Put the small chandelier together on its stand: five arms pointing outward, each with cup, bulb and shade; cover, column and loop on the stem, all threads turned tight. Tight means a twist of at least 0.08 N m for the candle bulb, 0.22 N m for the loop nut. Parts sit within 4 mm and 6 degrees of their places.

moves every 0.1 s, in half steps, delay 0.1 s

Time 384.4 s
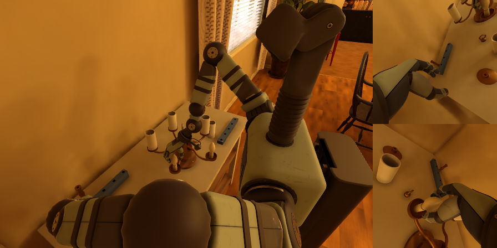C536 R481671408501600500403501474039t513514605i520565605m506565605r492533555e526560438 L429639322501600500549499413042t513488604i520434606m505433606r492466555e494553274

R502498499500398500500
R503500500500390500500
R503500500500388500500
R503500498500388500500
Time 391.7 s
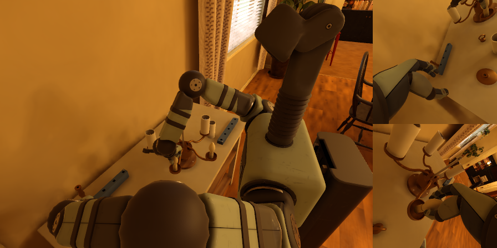C536 R481672408502600501539498592025t511520605i521556605m506559606r491536547e504571398 L430640323501600500548499412046t513490605i520432606m505432606r492466555e494553275

R504494502 L548538544500514500500
R504486502t501500500i500501500m500500499 L561550559500520500500
R503474500t500499500i500501500m500501500 L573558571500524500500
R503458500t500495500i500506500m500505500r500500501 L579564576500524500500
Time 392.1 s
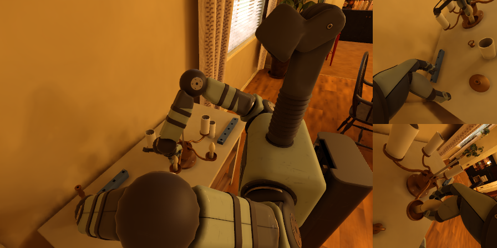C536 R481670408502600501539498592029t511518605i521558605m506560606r491536547e504570398 L441649333501600500537499407063t513498605i520423606m505423606r492466555e492553278

R502442503t501493500i500509500m500508500r500499504 L579566576501524502500
R497430510500496500500i499507500m499505500r501498505 L579566576501524502500
R488424517500492500500t501497500i499504500r501498506 L579566576500526500500
R472434533500486500500 L578564574500526500500
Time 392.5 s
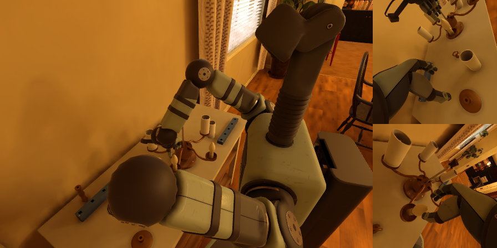C536 R480657409502600501538498593042t512512605i520566606m506567606r491535551e509562398 L457663349500600500520500402063t513498605i520423606m505423606r492466555e485558289

R457448552498478501500t501500500r500499503 L577562573500524500500
R440466570498468501500 L565554564501520502500
R428480584500462500500r500500501 L554544552501516502500
R421488591500458500500 L536530535500512500500
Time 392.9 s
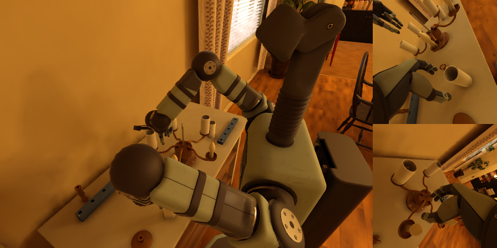C536 R469648421502600501520499598043t513512605i520566606m505567606r492533555e514557399 L471676363500600500504500400063t513498605i520423606m505423606r492466555e478566304

R419490593501456502500 L523518520
R419490593500456503500 L513508510500504500500
R419490593500456503500
R425492593498456501500 L504500502
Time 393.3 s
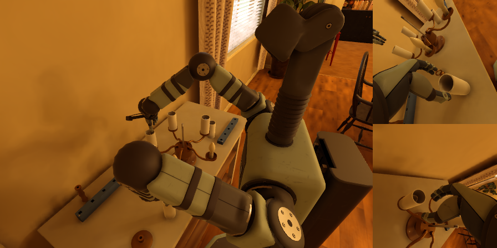C536 R451645440501600501489499599043t513512605i520567606m505567606r492534555e512560406 L476680367500600499499499400063t513498605i520423606m505423606r492466555e477570310

R438492591500456500500
R470492580501456502500
R504490569500456503500
R547488560498456501500
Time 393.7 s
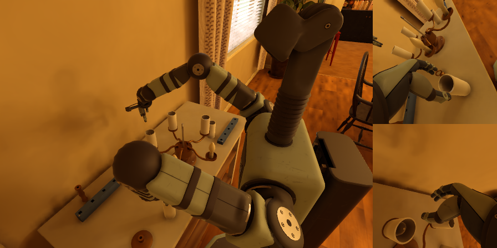C536 R441644459501600501458499591043t513512605i520567606m505567606r492534555e511563416 L475680368500600499499499400063t513498605i520423606m505423606r492466555e477570311

R583488551498456501500
R607490540498456501500
R618490534498456501500
R621490535498456501500
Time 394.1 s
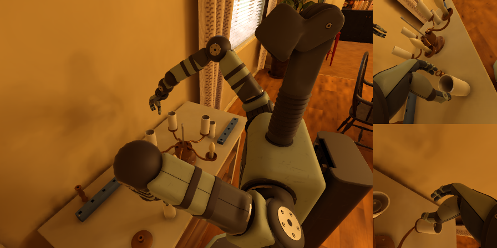C536 R458642470500600501431500572043t513512605i520567606m505567606r492534555e528553431 L476680368500600499499499400063t513498605i520423606m505423606r492466555e477570311

R621492535500458500500
R619492536499458498500
R615492534499458498500e608498534
R600494527499462498500e570492507
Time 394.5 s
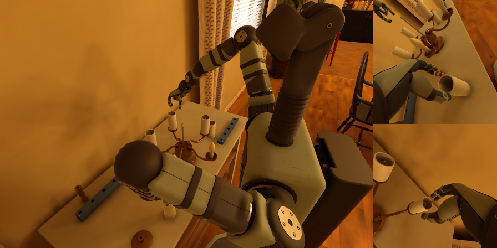C536 R484640478500600500412500548043t513512605i520567606m505567606r492534555e554548443 L476680368500600499499499400063t513498605i520423606m505423606r492466555e477570311

R581494522502470499500e524486485
R558492517502478499500e501486482
R537492510500486500500e497494490 L499500496
R520496503e498498497
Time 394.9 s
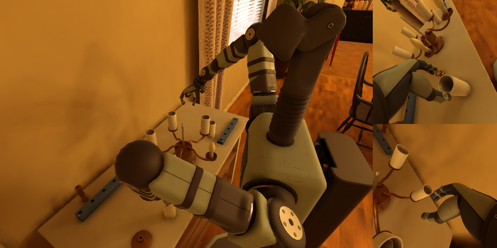C536 R499639483500600500404500529043t513512605i520567606m505567606r492534555e564545442 L476680368500600499499499400063t513498605i520423606m505423606r492466555e477571310

R508498501
hold
hold
hold
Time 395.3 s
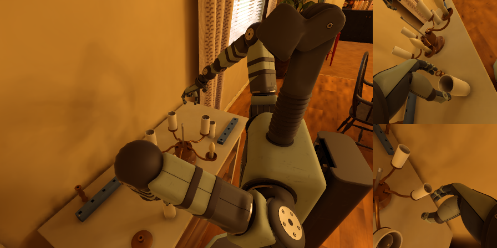C536 R501638483500600500404500528043t513512605i520567606m505567606r492534555e564545441 L476680368500600499499499400063t513498605i520423606m505423606r492466555e477570311

hold
R501498494
R500498493 L501498494
hold
hold
